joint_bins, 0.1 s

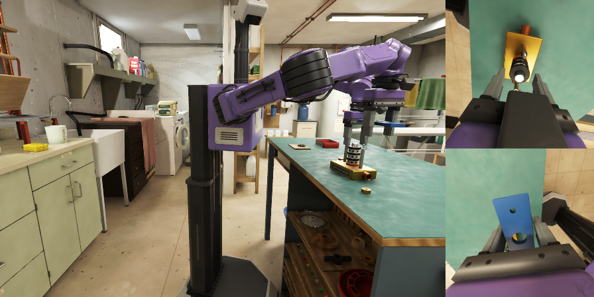R joints 110 45 88 96 -32 -124 -18, 508 -186 209, 0 0 -100, -92 -40 0, 58. L joints 120 19 64 89 92 91 -33, 508 44 135, 0 0 -100, 91 41 0, 60. Torso joints 742. Base. Camera 260 -957 307, -28 93 -22, 96 29 0

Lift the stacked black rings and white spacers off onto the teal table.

128 128 128 128 128 128 128 147 124 128 126 129 126 123 132 163 128 128 128 128
